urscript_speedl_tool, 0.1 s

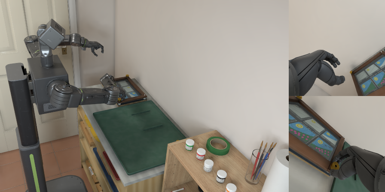R -113 1103 1746, 0 100 1, 93 0 37, 18, tips 13 23 104, 21 53 105, 6 54 105, -9 36 47, -19 35 42. L -272 841 1927, 36 91 22, -78 42 -46, 33, tips 13 -16 104, 20 -62 106, 5 -62 105, -8 -34 56, -18 -33 50. Base. Camera 2000, 3 52 85, 100 -6 0

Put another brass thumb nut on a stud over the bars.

speedl(in_tool([0.000, 0.000, 0.000, 0.00, 0.00, 0.00]), a=5) # right
rq_move(245) # right
set_thumb([0.000, 0.000, 0.000]) # right
set_index([0.000, 0.000, 0.000]) # right
set_middle([0.000, 0.000, 0.000]) # right
set_ring([0.000, 0.000, 0.000]) # right
set_little([0.000, 0.000, 0.000]) # right
speedl(in_tool([0.000, 0.000, 0.000, 0.00, 0.00, 0.00]), a=5) # left
rq_move(149) # left
set_thumb([0.000, 0.000, 0.000]) # left
set_index([0.000, 0.000, 0.000]) # left
set_middle([0.000, 0.000, 0.000]) # left
set_ring([0.000, 0.000, 0.000]) # left
set_little([0.000, 0.000, 0.000]) # left
set_base([0.000, 0.000, 0.00])
